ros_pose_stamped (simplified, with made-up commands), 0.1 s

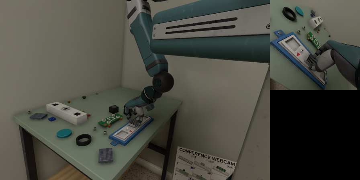R 346 63 837, 10 -17 -98, 90 44 2, 18, tips 15 24 124, 15 68 126, 7 45 63. Base. Camera -107 387 1133, 79 -55 -26, -55 -83 8
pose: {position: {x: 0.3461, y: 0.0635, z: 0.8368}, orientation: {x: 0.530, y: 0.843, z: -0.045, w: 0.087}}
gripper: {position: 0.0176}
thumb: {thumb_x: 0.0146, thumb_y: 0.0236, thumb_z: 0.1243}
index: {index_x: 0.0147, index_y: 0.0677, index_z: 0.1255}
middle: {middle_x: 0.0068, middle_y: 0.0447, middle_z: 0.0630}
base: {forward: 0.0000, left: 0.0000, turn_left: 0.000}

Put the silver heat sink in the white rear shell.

pose: {position: {x: 0.3465, y: 0.0623, z: 0.8367}, orientation: {x: 0.529, y: 0.843, z: -0.051, w: 0.079}}
gripper: {position: 0.0025}
thumb: {thumb_x: 0.0153, thumb_y: 0.0337, thumb_z: 0.1223}
index: {index_x: 0.0159, index_y: 0.0580, index_z: 0.1230}
middle: {middle_x: 0.0068, middle_y: 0.0448, middle_z: 0.0629}
